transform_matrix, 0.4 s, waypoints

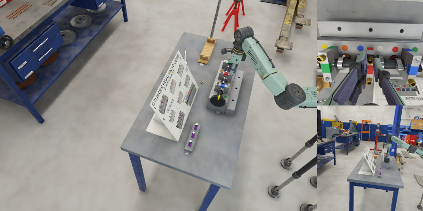R 745 131 182, 1 0 -100, -29 96 0, 12. Base. Camera 499 1117 1107, 38 -47 -80, -80 -60 -3
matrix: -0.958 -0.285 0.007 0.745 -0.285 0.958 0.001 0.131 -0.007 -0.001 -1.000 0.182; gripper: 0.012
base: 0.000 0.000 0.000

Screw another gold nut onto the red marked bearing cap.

matrix: -0.954 0.300 0.004 0.745 0.300 0.954 0.003 0.130 -0.003 0.004 -1.000 0.182; gripper: 0.007
